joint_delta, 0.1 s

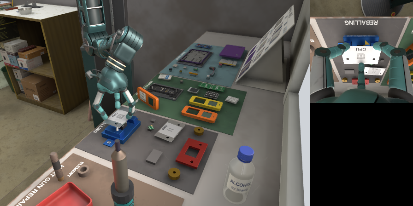R joints -38 -4 118 -42 -109 -102, 333 110 76, 2 2 -100, -57 82 1, 69, tips 0 -42 152, 36 21 152, -39 23 153. Torso joints 835. Base. Camera 982 251 518, -85 -2 -53, -2 100 0

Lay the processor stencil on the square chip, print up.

R494500490495505504485t500502500i495498499m507496499
